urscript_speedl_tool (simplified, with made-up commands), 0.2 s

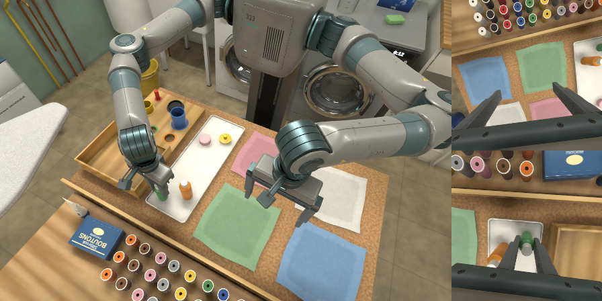R -199 724 340, 0 100 0, -85 0 53, 33. L 128 581 230, 0 100 0, -85 0 53, 128. Base. Camera 1585, 1 82 57, 100 -2 0

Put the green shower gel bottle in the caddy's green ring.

right: speedl(in_tool([-0.004, 0.000, -0.155, 0.00, 0.00, 0.00]), a=5)
right: rq_move(197)
left: speedl(in_tool([0.000, 0.000, 0.000, 0.00, 0.00, 0.00]), a=5)
left: rq_move(0)
set_base([0.000, 0.000, 0.00])
